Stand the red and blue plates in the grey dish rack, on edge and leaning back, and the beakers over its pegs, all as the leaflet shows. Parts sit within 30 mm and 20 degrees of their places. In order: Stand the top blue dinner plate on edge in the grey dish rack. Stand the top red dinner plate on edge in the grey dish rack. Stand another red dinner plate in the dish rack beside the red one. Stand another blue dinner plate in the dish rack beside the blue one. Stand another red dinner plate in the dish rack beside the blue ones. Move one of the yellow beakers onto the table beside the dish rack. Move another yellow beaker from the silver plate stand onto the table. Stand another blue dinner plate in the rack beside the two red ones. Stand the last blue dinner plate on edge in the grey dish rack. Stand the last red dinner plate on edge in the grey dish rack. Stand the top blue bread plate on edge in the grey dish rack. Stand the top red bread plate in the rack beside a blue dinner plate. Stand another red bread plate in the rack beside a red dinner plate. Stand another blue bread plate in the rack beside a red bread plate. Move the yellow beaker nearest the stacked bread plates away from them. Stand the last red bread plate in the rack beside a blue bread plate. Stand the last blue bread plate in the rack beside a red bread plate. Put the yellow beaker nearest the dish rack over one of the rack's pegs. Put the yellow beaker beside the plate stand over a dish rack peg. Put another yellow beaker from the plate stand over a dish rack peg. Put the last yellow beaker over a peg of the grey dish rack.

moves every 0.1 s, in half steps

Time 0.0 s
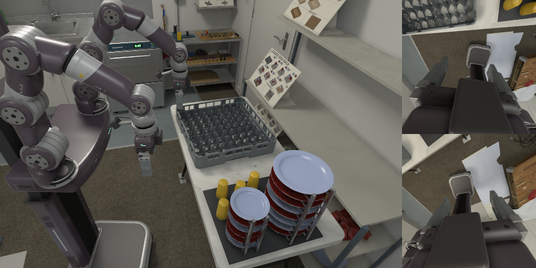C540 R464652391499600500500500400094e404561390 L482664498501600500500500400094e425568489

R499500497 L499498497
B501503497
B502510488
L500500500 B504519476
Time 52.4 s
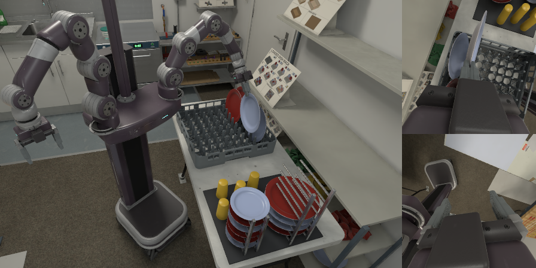C540 R369665410500600500430500428094e397572462 L574693562533580450410511458003e514596565

hold
hold
hold
hold
hold
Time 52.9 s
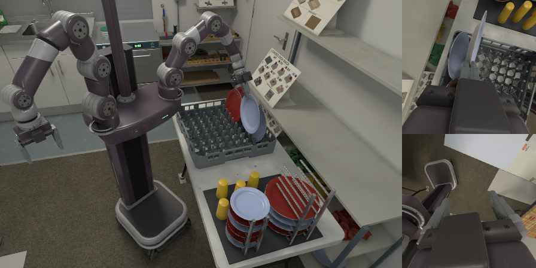C540 R369665410500600500430500428094e397572462 L574695562534580451410513458003e514597566

hold
hold
L499496497
hold
hold
L499498497
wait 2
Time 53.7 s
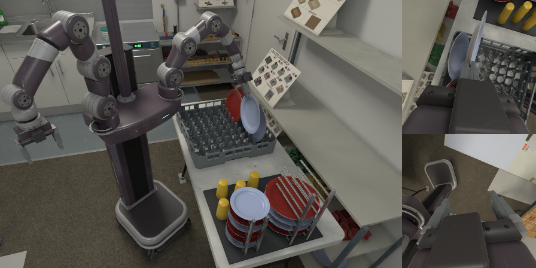C540 R369665410500600500430500428094e397572462 L574695561534580451410513458003e514597566

L502524501
L506552502497498501500
L508572503498498503500
L508572503498500503500
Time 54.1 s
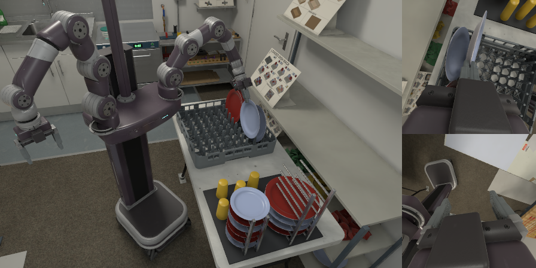C540 R369665410500600500430500428094e397572462 L575706562533580450410511457003e519603568

L506564502498500506500
L506552502498500506500
L504538501498500506500
L503526499499498504520
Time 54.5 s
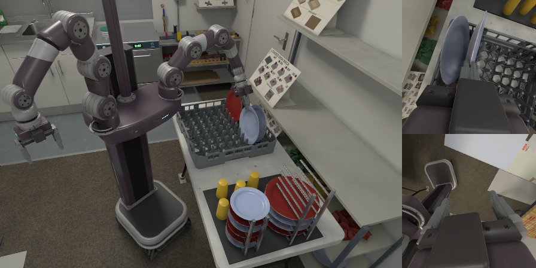C540 R369665410500600500430500428094e397572462 L577717562529581449410506458003e524613571

L502514501
L500504500500500500500
hold
hold
hold
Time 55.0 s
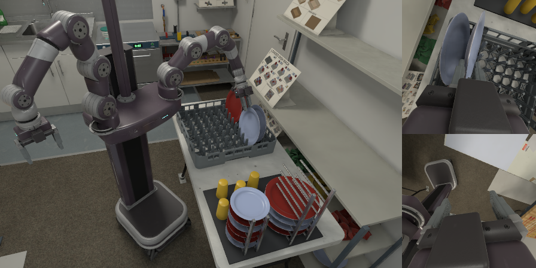C540 R369665410500600500430500428094e397572462 L577718562529581449410505457023e525615571

L490474515
L481450526497498501500
L478430512486496503500
L478424486474492507500
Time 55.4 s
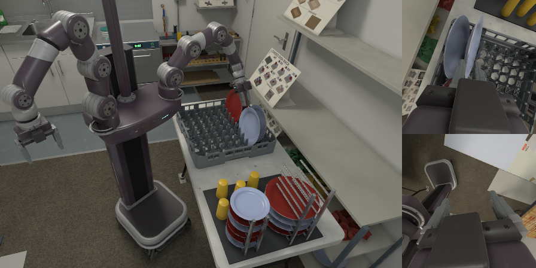C540 R369665410500600500430500428094e397572462 L574710566529579447410503456023e521609573

L490436450466490511500
L503456420463490516503
L516474400463492516500
L525486390465494517500
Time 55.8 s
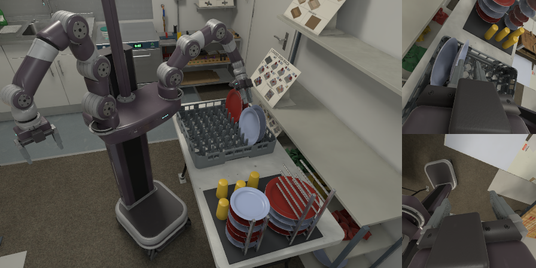C540 R369665410500600500430500428094e397572462 L574700554527569433414486451026e522607570

L532498387465494517500
L536508387467492517504
L537514390467490517500
L539518391470490516500
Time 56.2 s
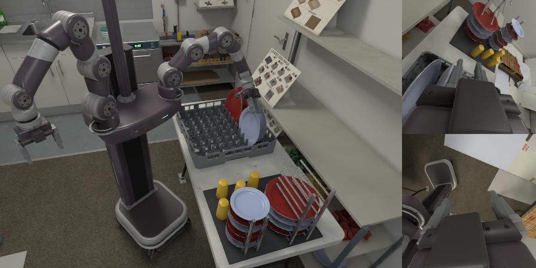C540 R369665410500600500430500428094e397572462 L581701532523555420419465452030e531614562

L537522393472488517500
L536526392472486520503
L529528395474484521500
L523528397474484521500
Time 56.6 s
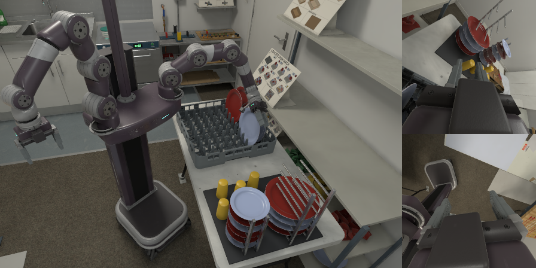C540 R369665410500600500430500428094e397572462 L590707507524540412431443455033e539625551

L512530402475482524500
L503530408475480527503
L494530419478478529500
L488530425481478528500
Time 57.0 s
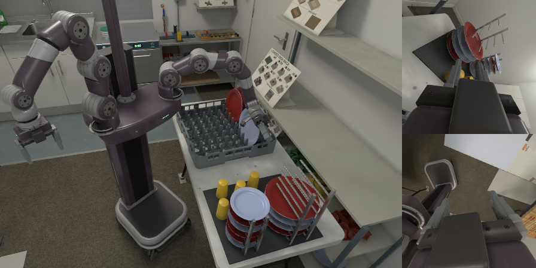C540 R369665409500600500430500428094e397572462 L591713488529530409449424459036e542634540

L481530427481480528500
L479528431481480528500
L477528434483480529500
L478528435483480529500
